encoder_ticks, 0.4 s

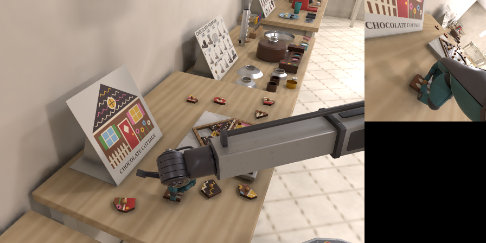R joints -58 82 276 -33 -98 116, 516 551 7, 0 0 -100, 53 -85 0, 0, tips 17 34 105, 19 58 104, 6 36 86, -8 32 78, -18 32 70. Torso joints 670. Base. Camera 29 1027 721, 59 -59 -55, -69 -72 4
1387,2976,276,1673,931,3371,0,17,34,105,19,58,104,6,36,86,-8,32,78,-18,32,70,670,0,0,2048

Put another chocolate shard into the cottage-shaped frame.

1387,2982,275,1673,926,3368,0,18,38,101,20,54,101,6,34,82,-8,31,74,-17,31,67,670,0,0,2048
